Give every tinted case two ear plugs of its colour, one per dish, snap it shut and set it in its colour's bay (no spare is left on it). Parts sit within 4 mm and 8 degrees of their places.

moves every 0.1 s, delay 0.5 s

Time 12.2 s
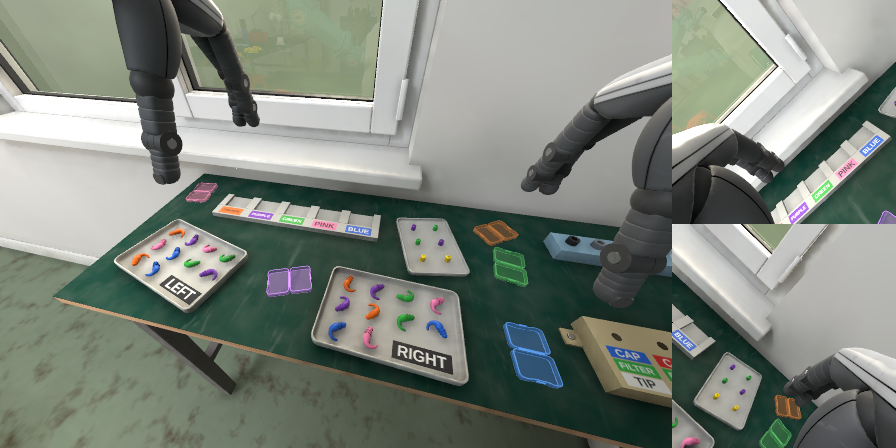C542 R546531283500600500523500597096t515488623i521606624m504606625e610498241 L474522302500600500477500403096t515512623i521394624m504394625e400502286

Li495500500m502554456
Lm501533457
Lm501511475
Lm501503492
Lm500501495
hold
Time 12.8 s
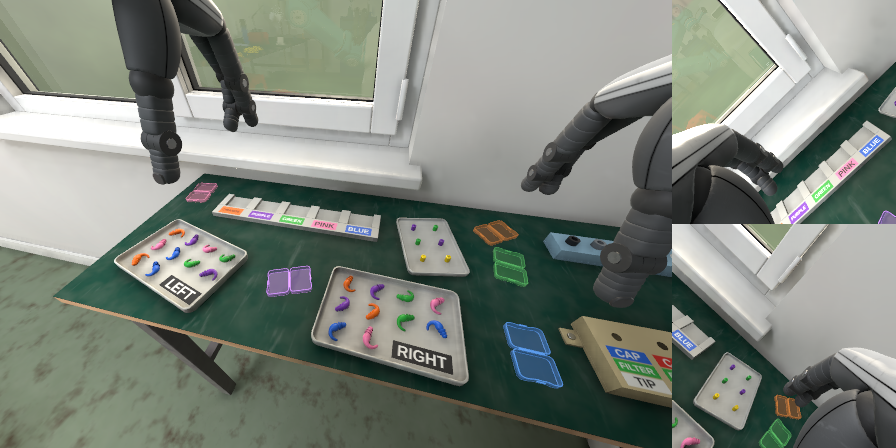C542 R546531283500600500523500597096t515488623i521606624m504606625e610498241 L474522302500600500477500403089t515512623i519394624m505422620e400502286

Ri499500500m500496500 Lm500500497
Ri497500500m500476497
Ri496500500m501450480
Ri495500500m502446456
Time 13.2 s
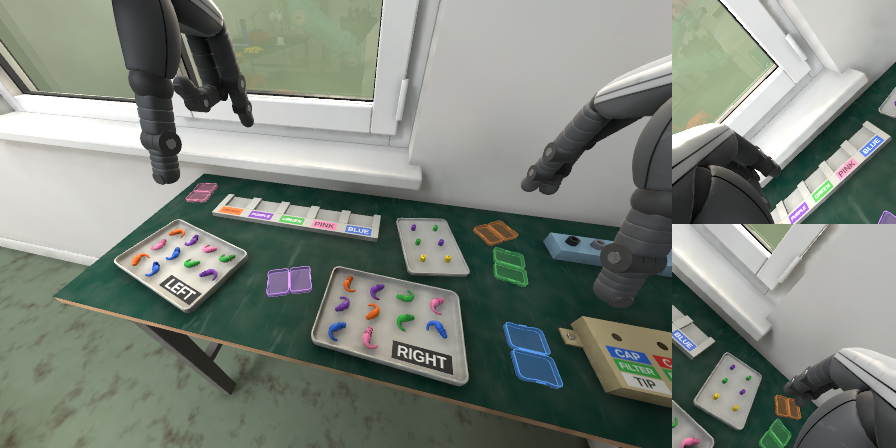C542 R546531283500600500523500597096t515488623i521606624m504606625e610498241 L474522302500600500477500403071t515512623i515396624m506456578e400502286

Rm502467457
Rm501488475
hold
Rm500499495
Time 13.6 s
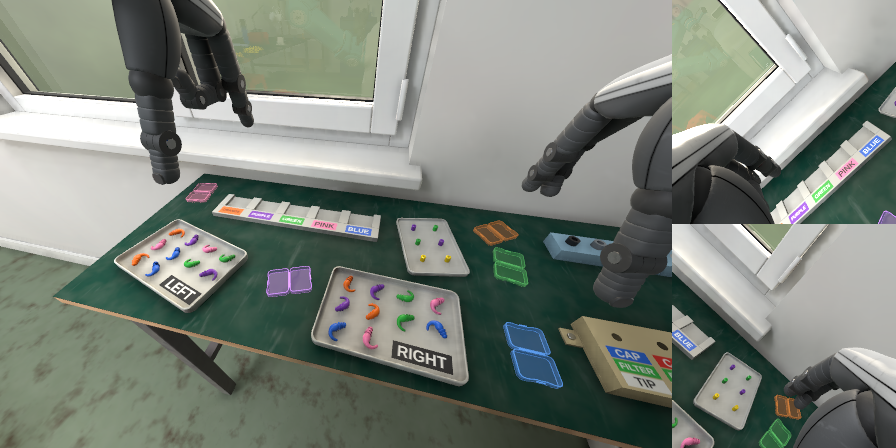C542 R546531283500600500523500597096t515488623i521606624m504603625e610498241 L474522302500600500477500403071t515512623i515396624m506456574e400502286

hold
hold
R499501500i500498501 L500501500500501500500i500502500
R497503501500498500500t500506502i500489502 L498504501500506500500t500494501i500507501
